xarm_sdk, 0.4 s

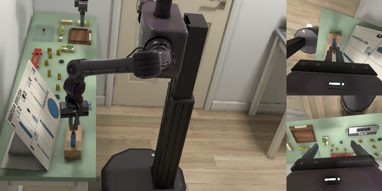R 406 -412 255, 0 0 -100, 0 100 0, 110. L 418 367 161, 0 0 -100, 98 18 0, 11. Base. Camera 385 1629 1298, -15 -79 -60, -99 9 12
right.set_servo_cartesian([405.8, -412.0, 255.2, 180.0, -0.1, -180.0])
right.set_gripper_position(850)
left.set_servo_cartesian([418.0, 366.9, 160.6, -179.8, -0.2, 100.2])
left.set_gripper_position(83)
base.move(0.0, 0.0, 0.0)

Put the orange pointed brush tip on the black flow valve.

right.set_servo_cartesian([405.9, -411.7, 255.2, 180.0, -0.1, -180.0])
left.set_servo_cartesian([418.3, 367.0, 149.0, -179.9, -0.2, 100.2])
left.set_gripper_position(0)
base.move(0.1, 0.0, 0.0)
